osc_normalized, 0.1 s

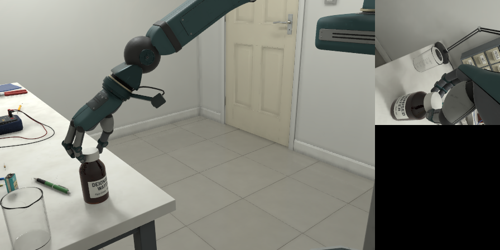R 267 766 115, 29 7 -95, -9 99 5, 29, tips 10 24 124, 23 67 125, 6 68 124. Camera -405 991 417, 76 -55 -34, -60 -80 -4

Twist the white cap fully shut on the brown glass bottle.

[0.000, -0.001, -0.005, 0.007, 0.094, -0.108, 0.72, 0.000, 0.000, 0.000, 0.000, 0.000, 0.000, 0.000, 0.000, 0.000]
